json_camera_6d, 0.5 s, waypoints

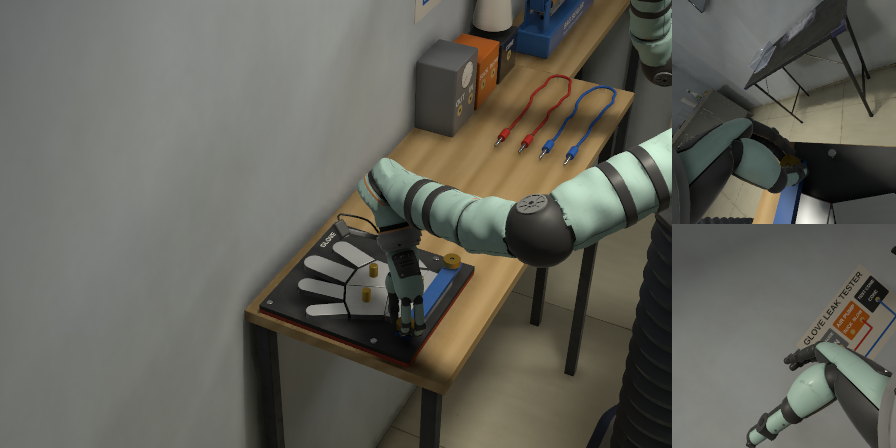R 305 -481 1646, -90 13 -42, -42 -50 76, 81, tips 13 -10 103, 18 89 104, 3 89 105. L 101 147 1541, 2 80 59, -34 -55 76, 18, tips 22 -25 104, 20 -53 104, 5 -57 105. Base. Camera 1096, -2 -80 -60
{"right": {"position": [0.305, -0.481, 1.646], "rotation": [0.113, -0.855, -0.506, -0.420, -0.503, 0.755], "gripper": 0.081, "thumb": [0.013, -0.010, 0.103], "index": [0.018, 0.089, 0.104], "middle": [0.003, 0.089, 0.105]}, "left": {"position": [0.101, 0.147, 1.541], "rotation": [-0.940, 0.218, -0.262, -0.341, -0.554, 0.760], "gripper": 0.018, "thumb": [0.022, -0.025, 0.104], "index": [0.020, -0.053, 0.104], "middle": [0.005, -0.057, 0.105]}, "base": [0.000, 0.000, 0.000]}

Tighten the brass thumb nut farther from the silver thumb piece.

{"right": {"position": [0.305, -0.482, 1.647], "rotation": [0.113, -0.854, -0.508, -0.419, -0.504, 0.755], "gripper": 0.081, "thumb": [0.013, -0.010, 0.103], "index": [0.018, 0.089, 0.104], "middle": [0.003, 0.089, 0.105]}, "left": {"position": [0.121, 0.113, 1.553], "rotation": [-0.695, 0.444, -0.565, -0.718, -0.407, 0.564], "gripper": 0.036, "thumb": [0.013, -0.015, 0.105], "index": [0.020, -0.064, 0.105], "middle": [0.005, -0.063, 0.105]}, "base": [0.000, 0.000, 0.000]}
